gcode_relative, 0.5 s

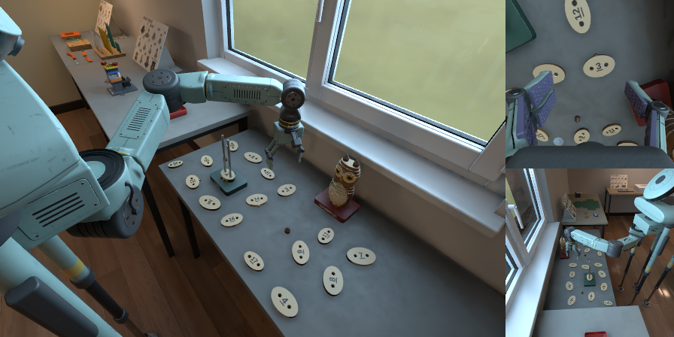R 756 -62 143, -1 0 -100, 84 -54 -1, 93. Base. Camera 186 -438 697, 55 51 -66, 68 -73 1

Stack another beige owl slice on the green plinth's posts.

G91 G1 X9.7 Y-17.9 Z-69.2 A0.0 B-0.3 C13.5 S92.5
